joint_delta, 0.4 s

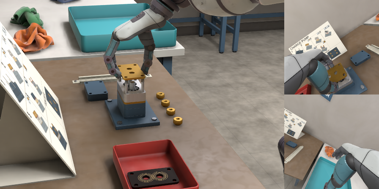R joints 29 106 -4 127 85 -58 42, 545 -429 444, 0 0 -100, 100 0 0, 119, tips 21 -14 152, 30 130 154, 6 130 155. L joints 93 49 -96 112 37 -69 83, 709 163 137, 3 0 -100, -99 -11 -3, 54, tips 22 -19 153, 34 -94 155, 9 -94 155. Torso joints 524. Camera 837 1342 585, -12 -91 -40, -99 13 1

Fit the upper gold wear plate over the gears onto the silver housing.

R498500502500500500500500 L492499499495492507501485t502473495i499514498m499513497
